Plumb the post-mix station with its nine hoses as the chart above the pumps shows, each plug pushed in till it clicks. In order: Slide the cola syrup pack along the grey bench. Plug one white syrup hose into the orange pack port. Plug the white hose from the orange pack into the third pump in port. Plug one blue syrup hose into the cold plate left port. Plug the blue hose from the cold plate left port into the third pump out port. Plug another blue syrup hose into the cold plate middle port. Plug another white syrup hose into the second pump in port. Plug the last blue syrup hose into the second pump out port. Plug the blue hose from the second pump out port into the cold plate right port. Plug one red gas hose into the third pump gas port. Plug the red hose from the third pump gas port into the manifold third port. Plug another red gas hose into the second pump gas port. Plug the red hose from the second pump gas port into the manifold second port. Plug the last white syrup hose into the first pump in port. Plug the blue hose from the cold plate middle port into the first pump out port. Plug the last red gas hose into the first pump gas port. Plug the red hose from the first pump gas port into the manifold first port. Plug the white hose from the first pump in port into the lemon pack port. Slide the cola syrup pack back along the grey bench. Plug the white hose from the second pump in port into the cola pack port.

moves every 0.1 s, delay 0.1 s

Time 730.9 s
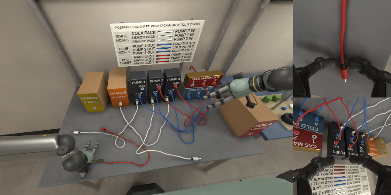C548 R583602350455574549426500433025t500478629i523602629m500521631r477602629e645560247 L420684291483597519497519402018t500518629i523397629m500483630r477398630e369573269

L499500499499498504500
L498500499499498504500
L498500499498499505500
L498501499498499505500
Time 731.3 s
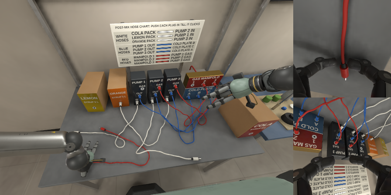C548 R583602350455574549426500433025t500478629i523602629m500521631r477602629e645560247 L420684291477596517498517402018t500518629i523397629m500483630r477398630e373575275

L499501499499498504500
L499500499499498504500
L499500500499499503500t500500501
hold
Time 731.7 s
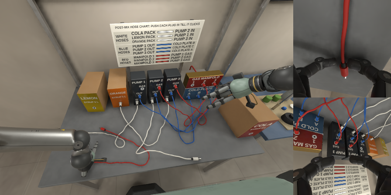C548 R583602350455574549426500433025t500478629i523602629m500521631r477602629e645560247 L419684291471595514499515401017t500518628i523397629m500483630r477398630e378577280

L499500499500500501500
hold
hold
L499501499500498500500
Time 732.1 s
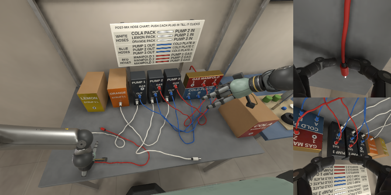C548 R583602350455574549426500433025t500478629i523602629m500521631r477602629e645560247 L419684291469594514499514401017t500518629i523397629m500483630r477398630e379577282

L499501498499496500500t500498499i500501501m500504498r500500499
L499501498499496500500t500495498i500504503m500509496r500503502
L499501498500496501500t500492496i500507506m500513493r500506505
L500500499500496501500t500501501i500499499m500498502r500498498e502508499
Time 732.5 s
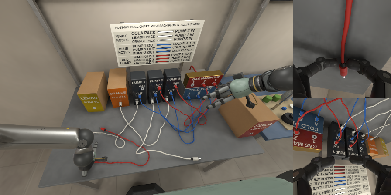C548 R583602350455574549426500433025t500478629i523602629m500521631r477602629e645560247 L419685291468594511503513401012t500516628i523398630m500486629r477401632e380578282

L500500499500496500500r500496497e498512492
L498500498500496500500t500504502m500492504r500494495e496513489
L497501498499496500500m500496502e497512490
Lt500503502m500499500r500496496
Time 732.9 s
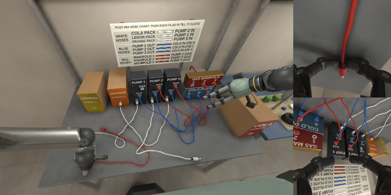C548 R583602350455574549426500433025t500478629i523602629m500521631r477602629e645560247 L419685291467594509509513401012t500515628i523398630m500486630r477402633e379582280

Lt500504502
hold
Lt500504503
Lt500501502m500502500
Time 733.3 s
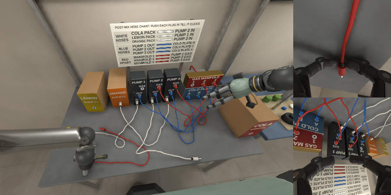C548 R583602350455574549426500433025t500478629i523602629m500521631r477602629e645560247 L418685291467594507511512401014t500516627i523398629m500484630r477398629e379583278

Lt500497502m500505500
L497501498t500496501
L496501498m500505500
L496501499501500501500t500497501m500505500
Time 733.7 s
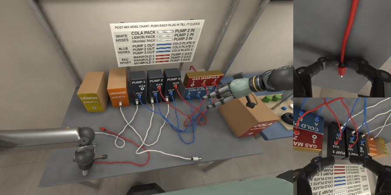C548 R583602350455574549426500433025t500478629i523602629m500521631r477602629e645560247 L418685290467594507511512401007t500513628i523398629m500488631r477398629e379583278

L497501499t500502501m500501500
Lt500494497i500503502m500513492r500503503e501497503
L498502499t500486491i500506505m500525481r500505504
Lt500481487i500506505m500531473r500506505
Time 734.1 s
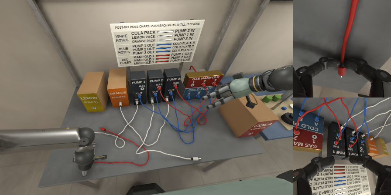C548 R583602350455574549426500433025t500478629i523602629m500521631r477602629e645560247 L417685290466594508511512401004t500512627i523399631m500491630r477399630e379583278

Li500506505r500506505
Li500506505m500529475r500506505
Lt500482487i500507505r500507505
Li500507505r500507505
